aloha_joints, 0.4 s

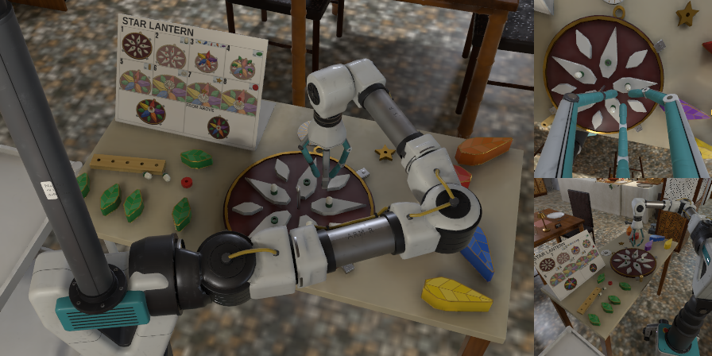R joints 110 86 -100 108 -88 94 -31, 424 -430 125, 2 0 -100, -62 -79 -1, 24, tips 0 -19 199, 16 9 199, -16 9 199. Torso joints 293. Base. Camera -512 -263 1304, 63 -2 -78, -8 -100 -4
[1.917, 1.506, -1.744, 1.878, -1.540, 1.637, -0.533, 0.14, 0.000, -0.019, 0.199, 0.016, 0.009, 0.199, -0.016, 0.009, 0.199, 0.293, 0.000, 0.000, 0.000]

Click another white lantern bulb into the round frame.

[1.949, 1.226, -1.856, 1.903, -1.492, 1.525, -0.428, 0.14, 0.000, -0.019, 0.199, 0.016, 0.010, 0.199, -0.016, 0.009, 0.199, 0.294, 0.000, 0.000, 0.000]
